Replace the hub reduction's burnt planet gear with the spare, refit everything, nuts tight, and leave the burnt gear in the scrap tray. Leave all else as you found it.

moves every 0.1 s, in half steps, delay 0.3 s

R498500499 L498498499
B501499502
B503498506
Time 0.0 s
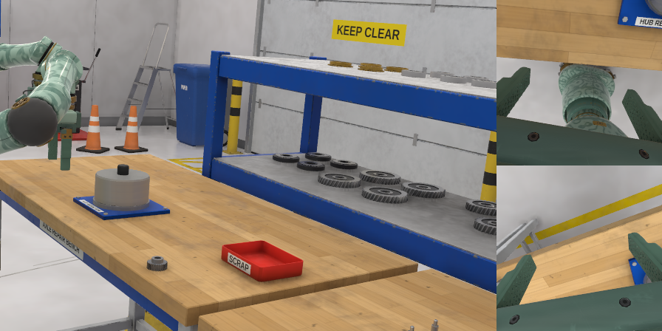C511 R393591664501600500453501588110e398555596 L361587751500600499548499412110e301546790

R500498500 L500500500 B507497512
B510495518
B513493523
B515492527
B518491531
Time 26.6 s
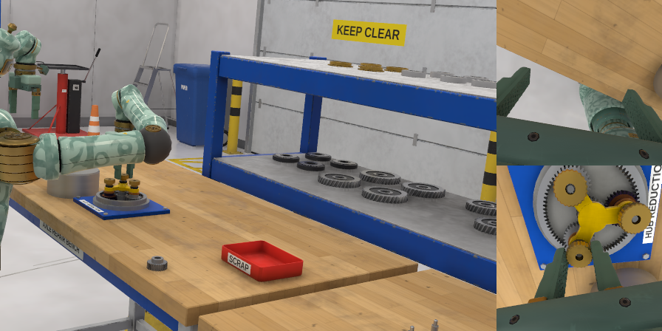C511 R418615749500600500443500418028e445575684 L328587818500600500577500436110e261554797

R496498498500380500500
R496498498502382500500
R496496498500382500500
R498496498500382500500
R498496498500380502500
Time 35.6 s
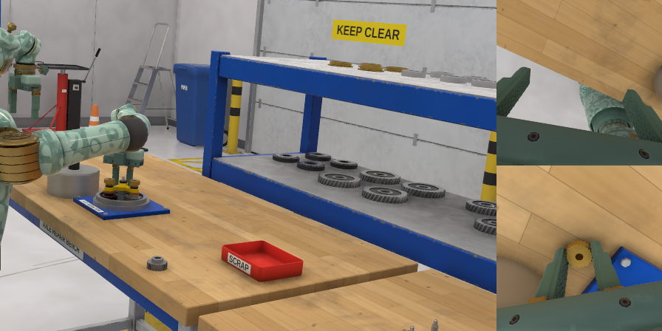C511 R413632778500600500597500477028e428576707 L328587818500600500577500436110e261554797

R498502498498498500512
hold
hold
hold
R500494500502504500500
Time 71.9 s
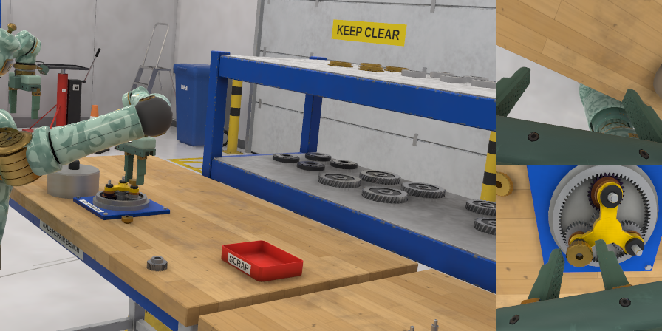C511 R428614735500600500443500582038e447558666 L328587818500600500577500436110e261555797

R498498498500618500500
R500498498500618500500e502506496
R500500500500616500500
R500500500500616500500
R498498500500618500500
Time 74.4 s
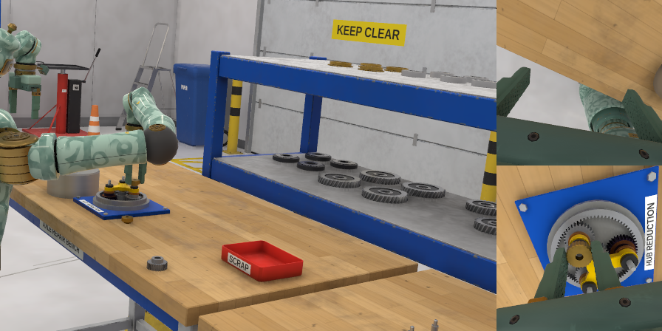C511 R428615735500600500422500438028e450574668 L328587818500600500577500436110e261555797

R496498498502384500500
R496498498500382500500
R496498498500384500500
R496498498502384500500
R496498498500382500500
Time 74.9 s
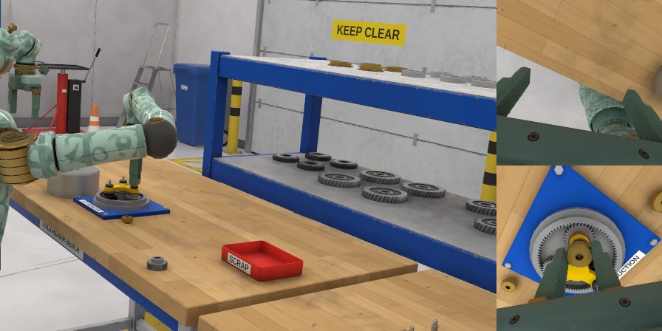C511 R428615735500600500512500401028e450569667 L328587818500600500577500436110e261555797

R496498496500382502500
R496498496500384502500
R496498496500382500500
R496498496500382500500
R498498496500382502500
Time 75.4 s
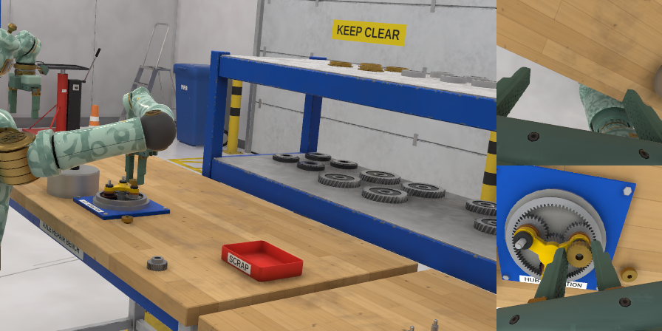C511 R428615735500600500594500467028e449564666 L328587818500600500577500436110e261555797

R498498496500382500500
R498498496500382500500
R498498496500382500500
R498496496500382500500
R498496496500384500500
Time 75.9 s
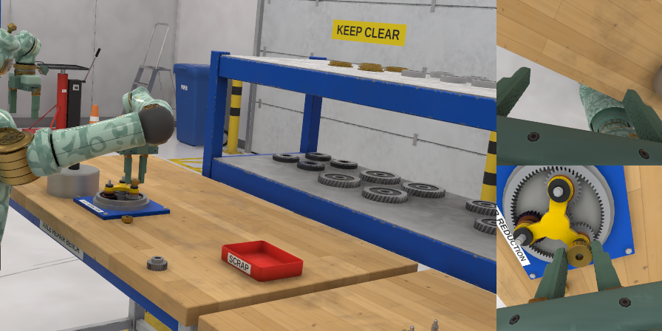C511 R428615735500600500563500578028e448561666 L328587818500600500577500436110e261554797

R500496498500384500500
R500496498500382500500
R500496498500382500500
R500496498500410500500
R498496498500456500500
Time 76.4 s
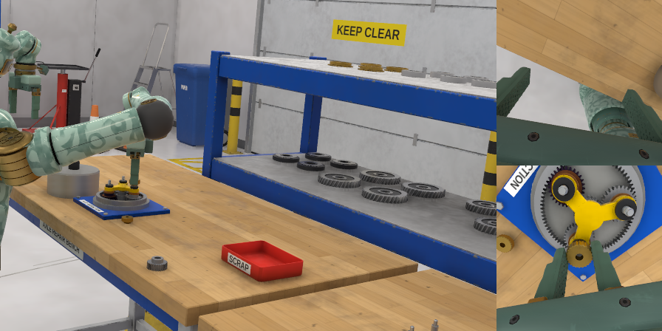C511 R428615735500600500467500594028e447558666 L328587818500600500577500436110e261555797

hold
hold
hold
R498496498500500500510
hold
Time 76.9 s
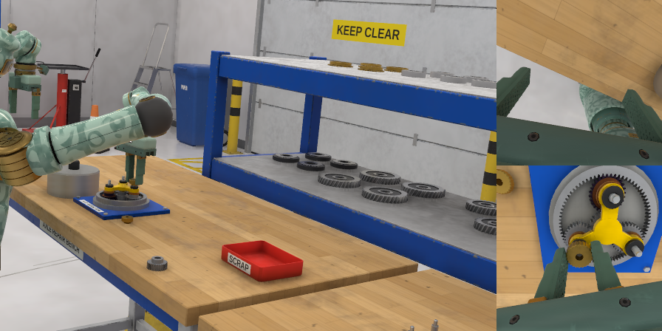C511 R428615735500600500424500565028e446557666 L328587818500600500577500436110e261555797

hold
R500500500
R500500500500528500500
R500500500500574500500
R500500498500606500500
R500500498500616500500e500500500
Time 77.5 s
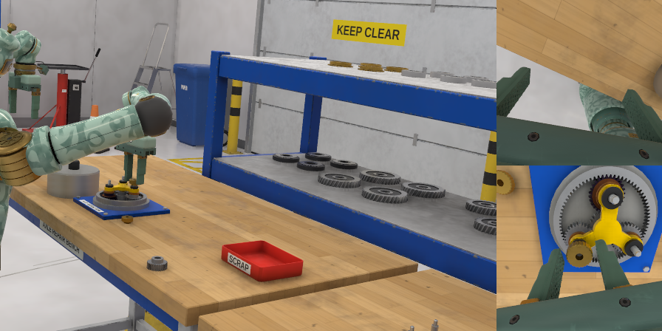C511 R428614735500600500429500571038e446558666 L328587818500600500577500436110e261555797

R500500498500618500500
R498498500500616500500
R498500500500618500500
R500498500500616500500
R500498498500616500500
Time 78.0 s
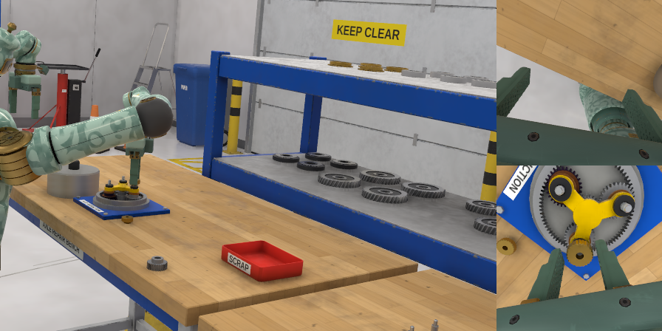C511 R428614735500600500518500598038e447559666 L327587818500600500577500436110e261554797

R500500498500618500500
R498500500500618500500
R498500498498616500500
R498498498500616500500
R500498500500616500500
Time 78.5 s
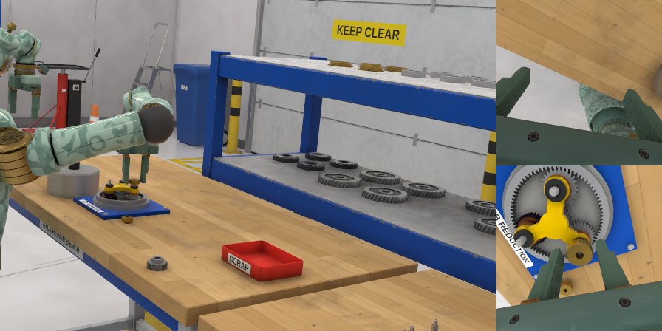C511 R428614735500600500596500526038e448562666 L328587818500600500577500436110e261554797

R500498500500616500500
R500500500498616500500
R498500498498616500500
R498500498500616500500
R500500498500616500500
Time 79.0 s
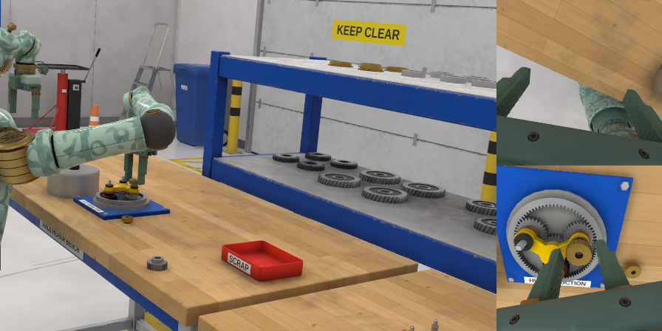C511 R428614735500600500557500418038e449566667 L328587818500600500577500436110e261554797

R500500498498616500500
R500498500498590500461
R498498500500542500500
R498498500500510500500
hold
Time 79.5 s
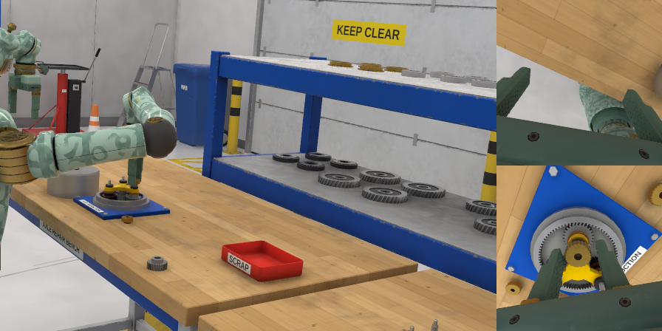C511 R428614735500600500464500407038e450571667 L328587818500600500577500436110e261554797

R498498498500472500500
R498498498500424500500
R498498498500394500500
R498498498502384500500
R498498498502382500500
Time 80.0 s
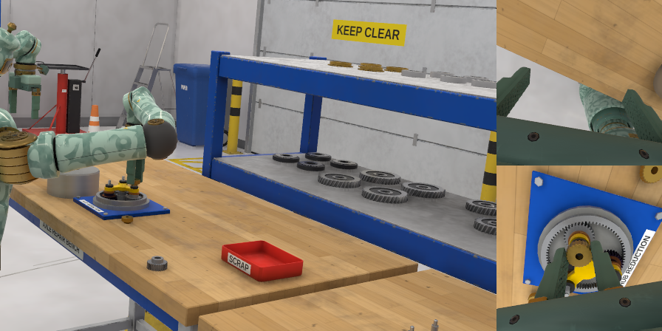C511 R428614735500600500479500402028e450570667 L328587818500600500577500436110e261554797

R498498498502382500500
R498498498502382500500
R498498498502382500500
R498498498500382500500
R498498498500382500500
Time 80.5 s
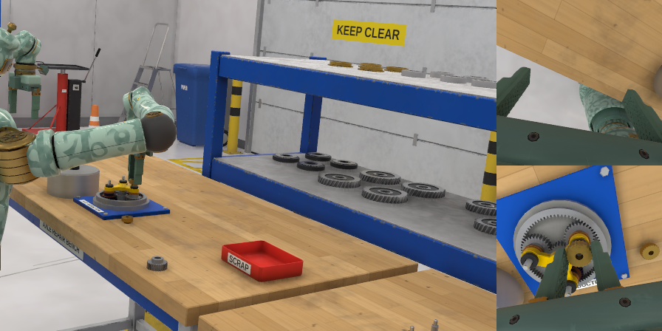C511 R428614735500600500578500438028e449565667 L328587818500600500577500436110e261554797

R498498498500384500500
R498498496500382500500
R498498496500382500500
R498498496500382500500
R498498498500382500500
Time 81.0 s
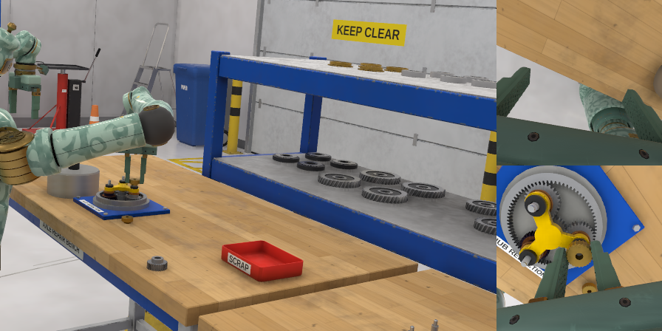C511 R428614735500600500590500543028e448562666 L328587818500600500577500436110e261554797

R498496498500384500500
R498496498500382500500
R498494498500382500500
R498492498500384500500
R498494498500384500500
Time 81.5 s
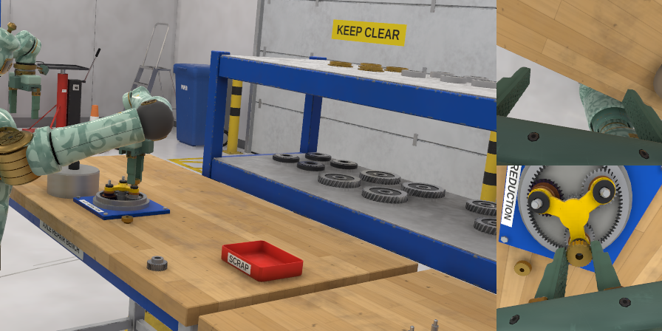C511 R428614735500600500499500600028e447559666 L328587818500600500577500436110e261554797

R498496498500408500500
R498498498500458500500
R498498498500490500500
hold
hold
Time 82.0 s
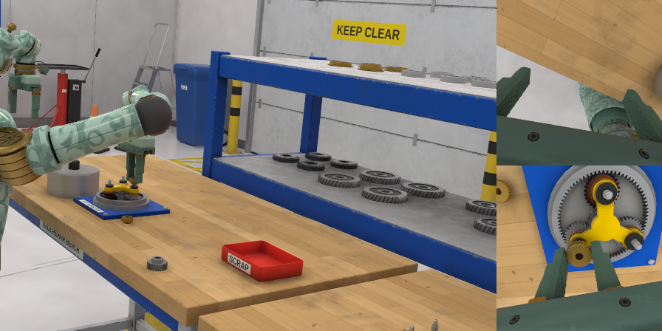C511 R428613735500600500425500566028e446557665 L328587818500600500577500436110e261554797

R498476498500530500500
R500458496500562500500
R510468479500584500500
R523494458500596500500
R535528437500602500500
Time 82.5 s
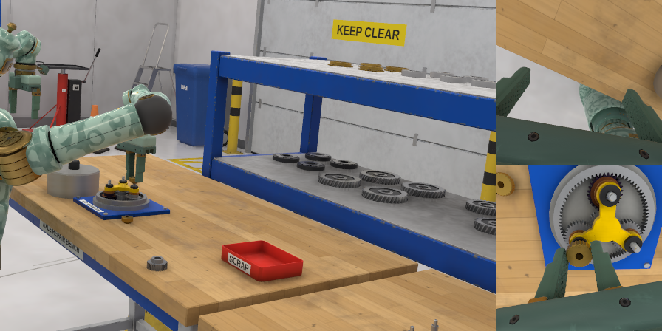C511 R428609735500600500441500581028e446555665 L328587818500600500577500436110e261554797

R540556426498604500500
R538570430498604500500
R533570439500604500500
R523564456500602500500e507538453
R513554469500598500500
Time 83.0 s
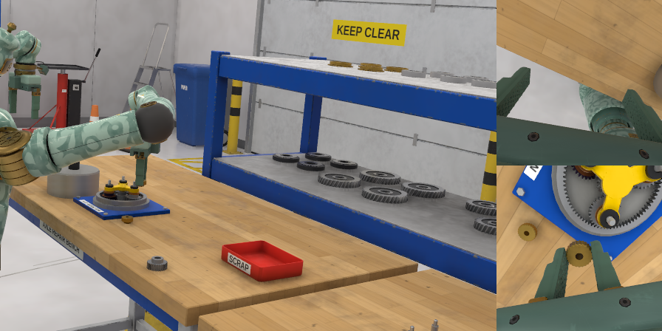C511 R437618719500600500532500595028e450564648 L328587818500600500577500436110e261554797

R508540485500578500500
R503528494500552500500
R500514498500526500500
R498504500500508500500
R498502500
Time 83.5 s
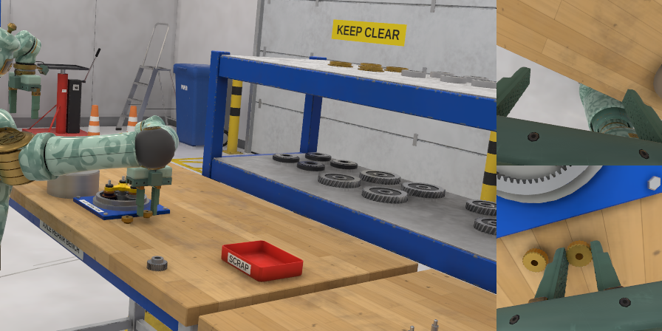C511 R441632712499600500590501544028e451573641 L328587818500600500577500436110e261554797

hold
R498502500500500500512
hold
hold
hold
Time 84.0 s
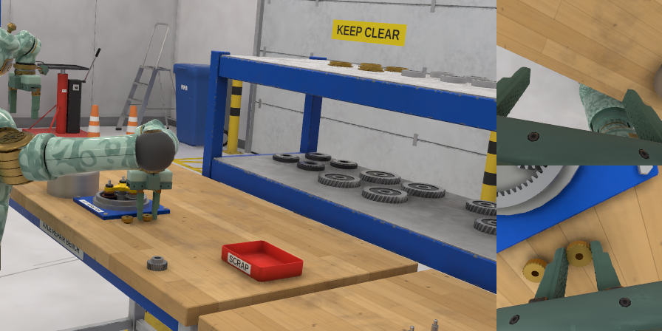C511 R440632712500600500592500540039e452573641 L328587818500600500577500436110e261554797

R498494500
R498478500
R498456502
R493434511
R485420525
R478418540
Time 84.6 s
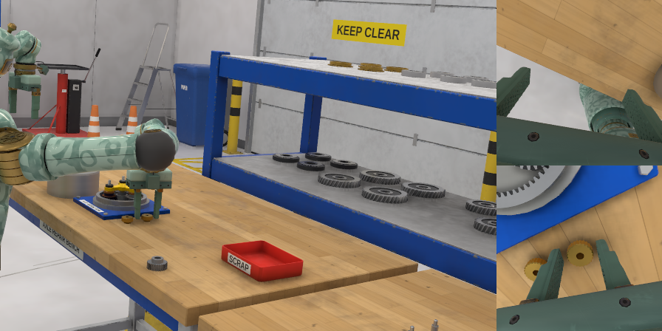C511 R440629712500600500592500540040e451571641 L328587818500600500577500436110e261554797

R470428553500500500496
R463442564
R460462568
R463494560
R473524547
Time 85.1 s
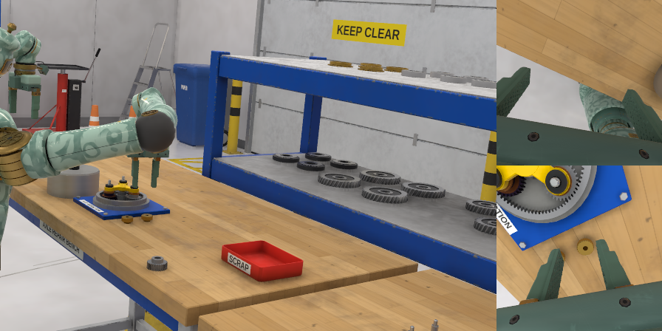C511 R435609722500600500592500540036e449560654 L328587818500600500577500436110e261554797

R485540527
R495542510
R500536500
R500524498
R498512498
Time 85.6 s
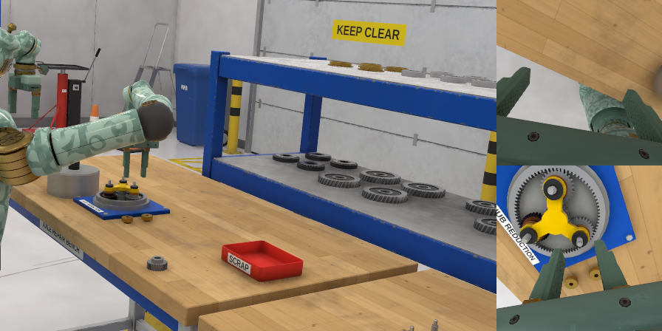C511 R428613735500600500592500540036e448562666 L328587818500600500577500436110e261554797

hold
hold
hold
R502498500
R502498502500500500464
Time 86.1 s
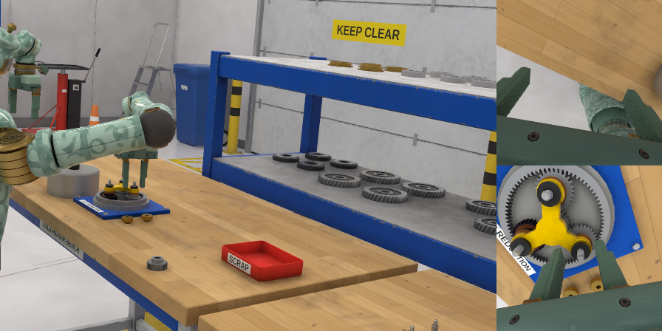C511 R428617735500600500592500540036e449564666 L328587818500600500577500436110e261554797

hold
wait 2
R500496498
R500478498
R500460500
R500458498
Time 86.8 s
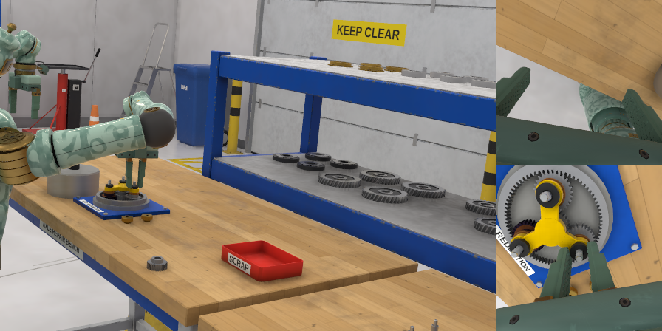C511 R428617735500600500592500540020e449564666 L328587818500600500577500436110e261554797

R507470495
R526494483
R548516469
R567536459
R577550454
